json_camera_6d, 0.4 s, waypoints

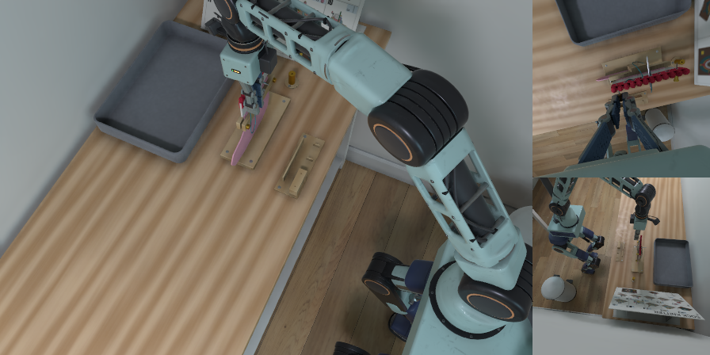R -23 -155 1017, 6 46 88, 42 -81 40, 8. Base. Camera 1825, -3 -45 -89
{"arm": {"position": [-0.023, -0.155, 1.017], "rotation": [-0.905, -0.347, 0.248, 0.421, -0.815, 0.398], "gripper": 0.008}, "base": [0.000, 0.000, 0.000]}

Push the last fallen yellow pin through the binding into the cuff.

{"arm": {"position": [-0.032, -0.159, 1.018], "rotation": [-0.907, -0.365, 0.212, 0.421, -0.815, 0.398], "gripper": 0.000}, "base": [0.000, 0.000, 0.000]}
